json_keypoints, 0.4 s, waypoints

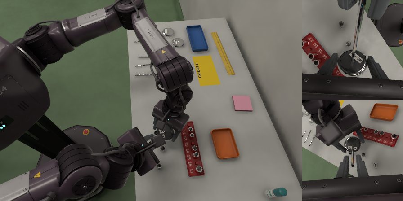R 519 196 1048, 0 64 -77, 91 -32 -26, 16. L 520 275 957, 1 -25 -97, -100 0 -1, 69. Camera 632 39 1623, -30 41 -86, 82 58 -1
{"right": {"points": [519.2, 119.0, 1140.2, 502.9, 201.9, 1053.1, 535.7, 190.5, 1043.6]}, "left": {"points": [519.5, 305.0, 1073.8, 475.5, 275.5, 957.2, 564.8, 275.3, 957.8]}}

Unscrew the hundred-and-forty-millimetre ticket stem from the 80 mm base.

{"right": {"points": [519.1, 119.2, 1140.8, 514.4, 209.4, 1059.8, 524.6, 182.9, 1037.7]}, "left": {"points": [519.4, 305.2, 1074.5, 480.3, 275.6, 958.0, 559.7, 275.4, 958.4]}}
